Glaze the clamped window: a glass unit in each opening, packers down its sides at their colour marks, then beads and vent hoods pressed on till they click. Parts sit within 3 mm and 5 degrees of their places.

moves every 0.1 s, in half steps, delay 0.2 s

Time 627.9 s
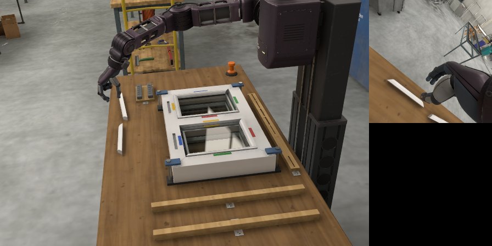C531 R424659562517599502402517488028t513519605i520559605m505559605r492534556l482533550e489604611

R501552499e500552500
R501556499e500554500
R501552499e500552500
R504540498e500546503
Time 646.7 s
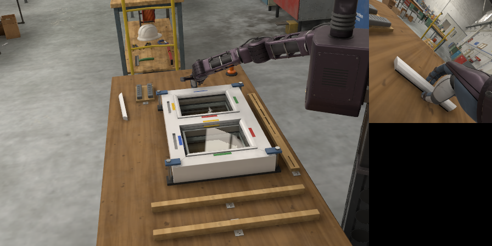C531 R498702656497598519488481597026t512521605i520559605m505560605r491534555l482533550e564639609

Rt500504500i500495500m500495500
hold
Ri500495500m500495500
Rt500504500i500495500m500495500
Rt500504500i500495500m500495500
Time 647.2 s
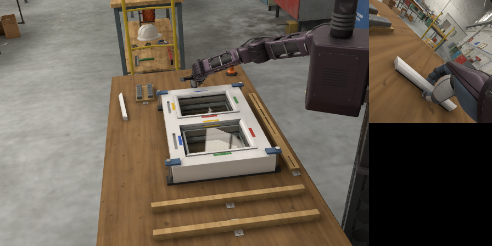C531 R498702656497598519488481597018t512524604i520554605m505554605r491534555l482533550e564639609

Rt500502500i500495500m500495500
Rt501503499i500499499m500499499
Rt501508498i499497499m500497498r500500499l500500499
Rt501513496i499495498m500496497r500500497l501500498
hold
Ri499494498m499494498l501500498
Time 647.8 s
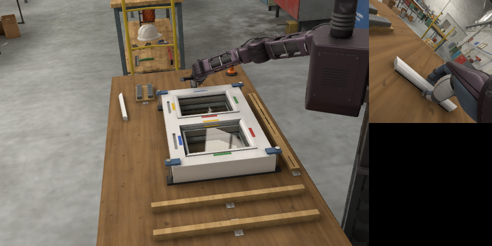C531 R498702656497598519488481597015t512525604i520552605m506552605r491534555l482533549e564639609

Rr500500498l501500498
Rr500500498
Rr500500498l500500498
hold
R503498500r500500498l500500498
R501478499
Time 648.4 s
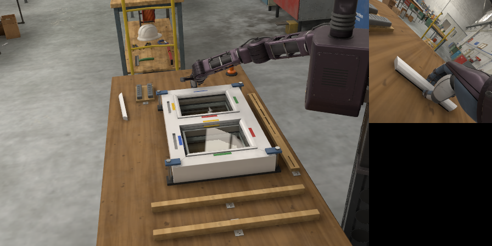C531 R498702656497598519488481597014t512526604i520552605m505552605r492533550l482533545e564639609

R501452499
R501414499t501512497r500501498l500501499
R502390494500498500500
R500382470500490500500e529430542
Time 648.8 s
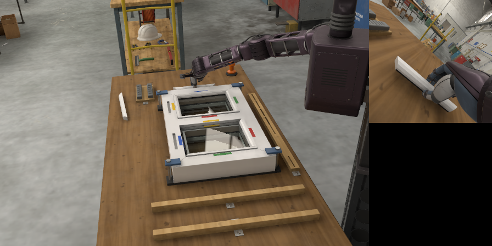C531 R498691657497598519488481597014t512525604i519552605m505552605r492534548l482534543e567635613

R498394439500478500500e534416540
R497430404500464500500e530416532
R500468377500454500500e517422520
R499494363499448499500
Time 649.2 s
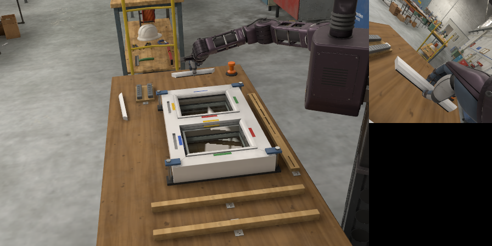C531 R498674647494598519475480595014t512525604i519552605m505552605r492534548l482534543e573620621

R500502361500448497500
R497500358499446499500
R497500358499448499500
R497502358499446499500
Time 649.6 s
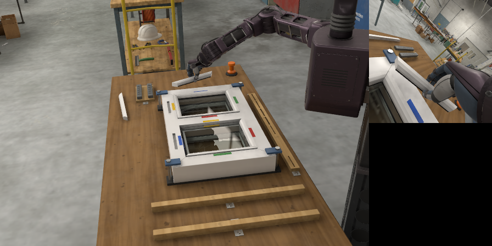C531 R497673620489598516444480580014t512525604i519552605m505552605r492534548l482534543e574614622

R496502357499446499500
R497500358500446500500
R497500361499448501500
R496500360499446501500
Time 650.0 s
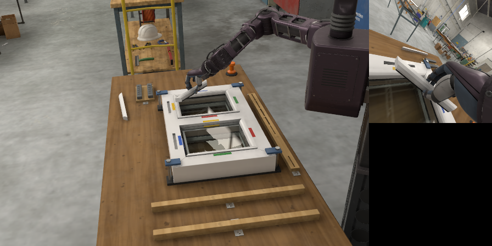C531 R496673589484598511416480551014t512525604i519552605m505552605r492534548l482534543e570615619

R496500360499446499500
R497498361499448499500
R496500363500448500500
R498504367500450500500
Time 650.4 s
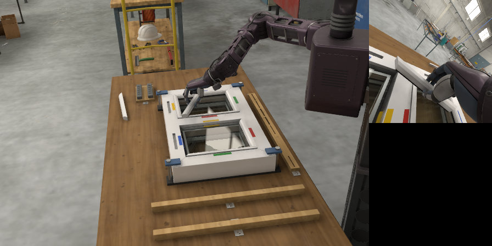C531 R495674562481598504404481518013t512525604i519552605m505552605r492534548l482534543e563617613

R498508375500452500500
R499520408500466500500e456464447
R498530445499480501500
R499524477499492501500
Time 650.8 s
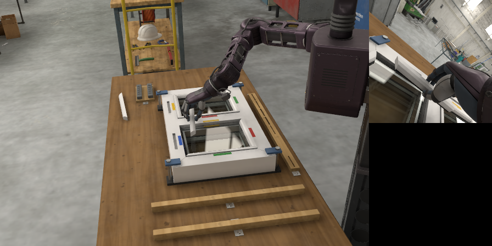C531 R495676541481598499402481492013t512525604i519552605m505552605r492534548l482534543e554617603

hold
hold
hold
hold
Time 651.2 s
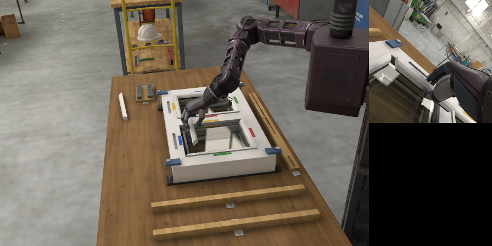C531 R495679539480598498403480488013t512525604i519552605m505552605r492534548l482534543e552616601

hold
R487506488508500497500
R473514476514500494500
R467520468515502495500e461496441
R474522469511502497500
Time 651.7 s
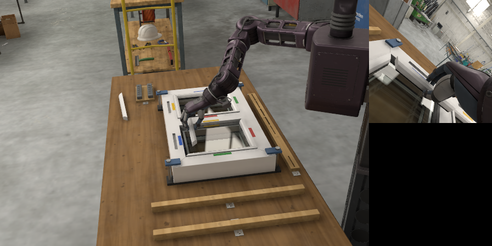C531 R491681536483599503402484487013t512525604i519552605m505552605r492534548l482534543e549615596

R487514472
R496506475
R500502479500500500500
R502502483
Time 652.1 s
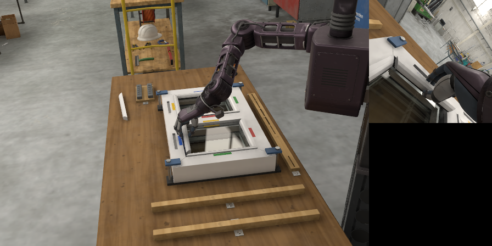C531 R489683531484599507402485488013t512525604i519552605m505552605r492534548l482534543e545616588

R502502489496500499500t500512496m500495498r500501499l500501500
R501502496490500499500
R503504497487500499500
R503506497487498499500
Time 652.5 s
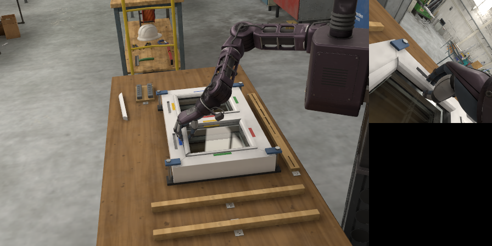C531 R488684530485599503402485489013t511526604i519552605m505552605r492535547l482535543e545618588

R500504494
R497502495496496499500
R494500495
R494500495
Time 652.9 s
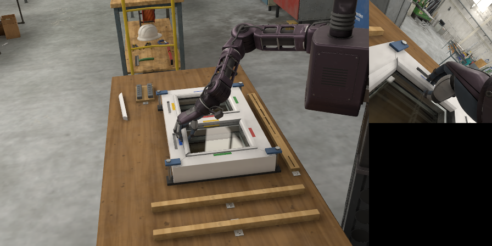C531 R488685530486599498402486488013t511525604i519551605m505551605r492535547l482535543e546619590

R497500495499498501500
hold
hold
R500500497500500500500
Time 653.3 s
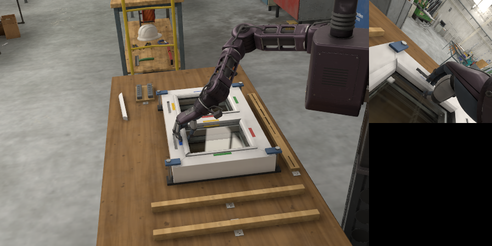C531 R488685530485599497402485487014t511524604i519551605m505551605r492535547l482535543e546620590

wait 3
Rt502511497i500496499m500497499r500501500
Rt501505499i500498500m500499500
Rt500499500i500501500m500501500r500499500
Rt500497500i500503500m500503500r500499500
Rt500496500i500505500m500505500
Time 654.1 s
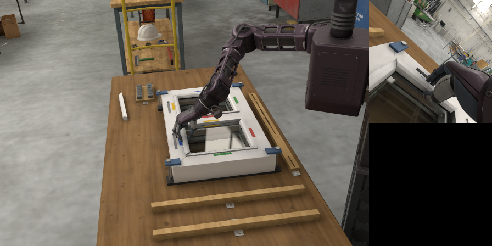C531 R488685530485599497402485487016t511523604i519551605m505551605r492535547l482535543e546620590

Rt501494500i500509500m500509500r500500502l500499502
Rt501496500i500508500r500499503
Rt501498500i500505500r500499506l501498505
Rt501500500m500501501l500500503
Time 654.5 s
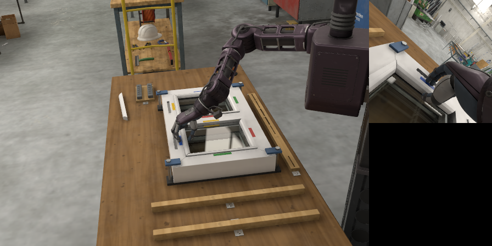C531 R487685530485599497402485487029t512518604i519559605m505559605r492534549l482534544e546620590

R500492497502500491500r500499503l500500503
R498484496505500483500r500500502
R501480496504500480500r500500502l501499502
R508484499503500481500
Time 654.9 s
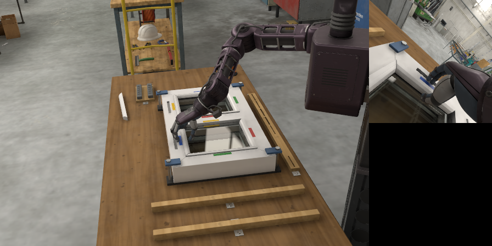C531 R487683530493600499401493487030t512518604i519561605m505560606r492533554l482534549e545617589

R519492503502500489500
R526502507
R522514506501500499500
R511520502
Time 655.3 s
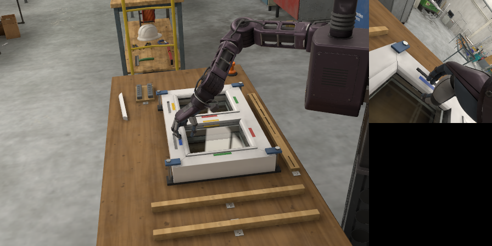C531 R490682530499600500401499487030t512518604i519561605m505560606r492533555l482533550e545614589

R504522498
R504528498
R504530498m501501500
Ri501500501m501501501
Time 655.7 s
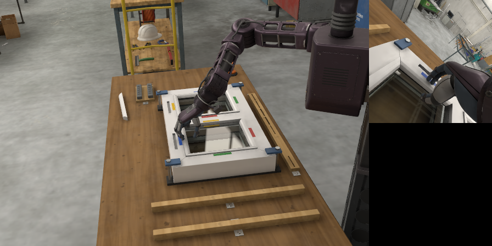C531 R491684531498600500401498487030t512518604i519561605m505560605r492533555l482533550e545615590

hold
hold
R503502497502500489500e494482492
R503478497502500483500
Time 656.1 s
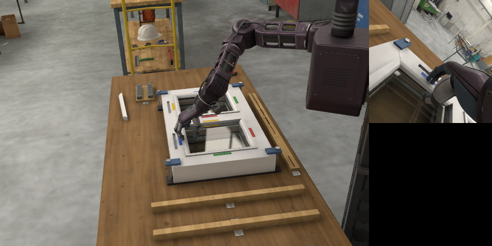C531 R491684531497600499401497487030t512518604i520561605m505560605r492533555l482533550e546616590

R499456499504498474500
R496442499505500470500
R500456497504500477500
R502480494
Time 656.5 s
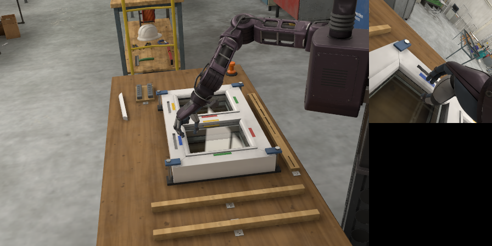C531 R491676531514599502402514487031t512518604i520561606m506561606r492533555l482533550e545607587

hold
hold
hold
R501500499
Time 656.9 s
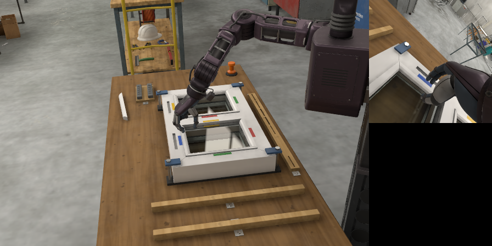C531 R492675531516599502402516487031t512518604i520561606m506561606r492533555l482533550e544606586

hold
R503500500
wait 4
B503495506
B508486515
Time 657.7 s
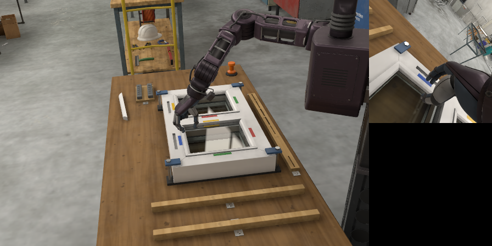C531 R492675531516599502402516487031t512518604i520561606m506561606r492533555l482533550e544606586

B515475527
R500502506 B521466538
B527457548
B531450556
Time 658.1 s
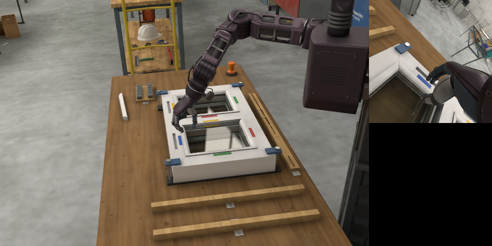C531 R490675532516599504403516481031t512518604i520561606m506561606r492533555l482533550e538606591

B535446561
B537443565
B539441567
B538442567
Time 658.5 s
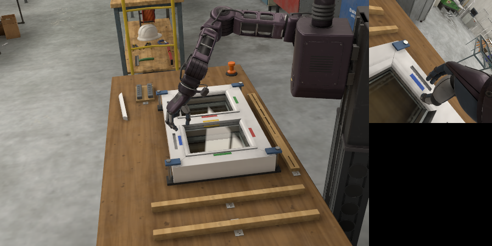C531 R483675536515599507409516463031t512518604i520561606m506561606r492533555l482533550e521606602

B537445564
B534448559
B529454552
B524462543
